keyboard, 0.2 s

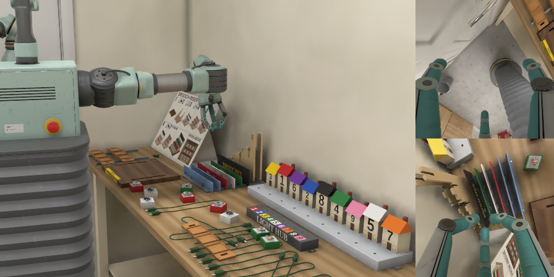R 35 463 2052, 24 97 -10, -88 26 40, 22, tips 0 -19 147, 16 9 147, -16 9 147. L -753 326 2127, 0 100 0, 96 0 27, 142, tips 0 82 147, 71 -41 147, -71 -41 147. Base. Camera 666, 0 24 97, 100 -1 0

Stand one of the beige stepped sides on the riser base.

R> d30 f18 w7 e2 l1 x1
